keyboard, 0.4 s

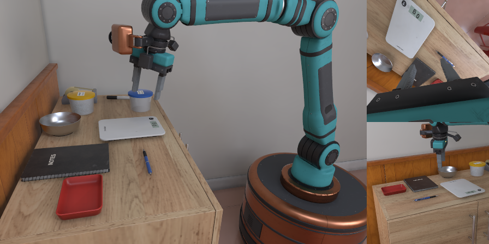R -97 215 722, -18 98 6, 91 19 -36, 62. Camera 403, 2 39 92, 100 -5 0

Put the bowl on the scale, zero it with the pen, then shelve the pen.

> a89 f24 w24 i1 q1 j2 x8
